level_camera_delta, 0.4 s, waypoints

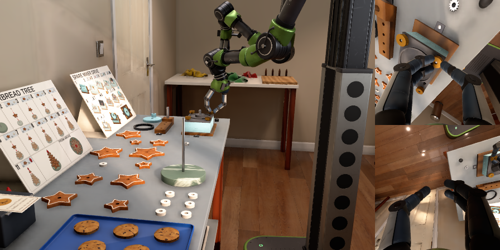R 194 139 1975, -3 100 4, -34 3 -94, 27, tips 0 -23 145, 12 21 146, -12 21 146. L 119 363 1722, -30 95 -6, 93 31 20, 11, tips 0 14 145, 12 -14 147, -12 -14 147. Base. Camera 1302, 0 25 97, 100 -1 0

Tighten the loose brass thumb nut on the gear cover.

R500500500500500500501t500500500i500500500m500500500 L498500494500628499489t500491496i500508496m500508497 B500500500
